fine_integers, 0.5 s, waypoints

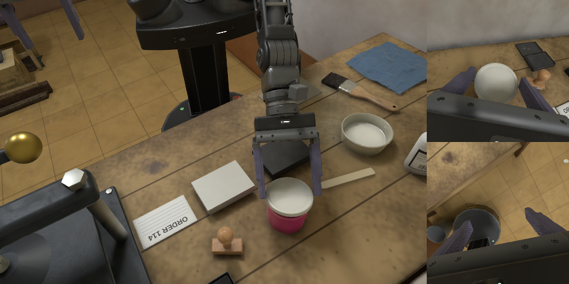R 431 -366 280, 0 0 -100, 0 -100 0, 110. L 840 72 100, 79 -12 -60, -16 -99 -1, 91. Camera 1120 -68 601, -66 3 -75, 16 98 -10
43085,-36609,27981,-31408,9,31,11000,83993,7228,10015,27467,-2310,13766,9135

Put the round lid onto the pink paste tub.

43074,-36610,27978,-31415,8,14,11000,84507,7048,9808,27984,-2345,12743,8617
